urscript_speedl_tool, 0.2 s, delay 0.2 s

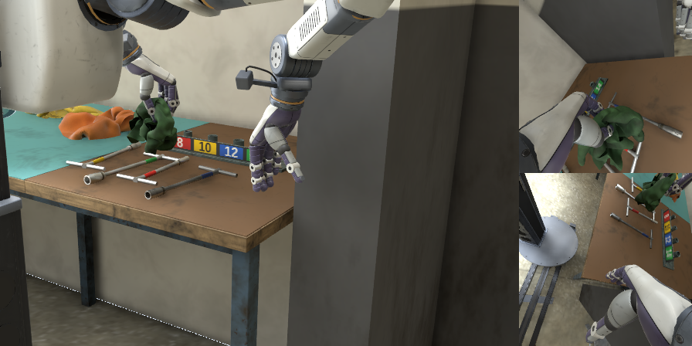R 43 337 1055, 25 92 -30, -56 39 73, 96, tips 15 -12 123, 21 106 124, 4 106 125, -13 107 122, -28 104 102. L -212 290 1344, 0 100 0, -92 -1 -40, 3, tips 17 -41 123, 21 -60 126, 4 -60 125, -13 -54 122, -28 -55 109. Camera 439, 1 29 96, 100 -3 0

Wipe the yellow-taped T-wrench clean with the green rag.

speedl(in_tool([0.000, 0.000, 0.000, 0.00, 0.00, 0.00]), a=5) # right
rq_move(0) # right
set_thumb([0.000, 0.000, 0.000]) # right
set_index([0.000, 0.000, 0.000]) # right
set_middle([0.000, 0.000, 0.000]) # right
set_ring([0.000, 0.000, 0.000]) # right
set_little([0.000, 0.000, 0.000]) # right
speedl(in_tool([0.136, 0.064, 0.155, -0.03, 0.02, 0.14]), a=5) # left
rq_move(255) # left
set_thumb([0.000, 0.000, 0.000]) # left
set_index([0.000, 0.000, 0.000]) # left
set_middle([0.000, 0.000, 0.000]) # left
set_ring([0.000, 0.000, 0.000]) # left
set_little([0.000, 0.000, 0.000]) # left
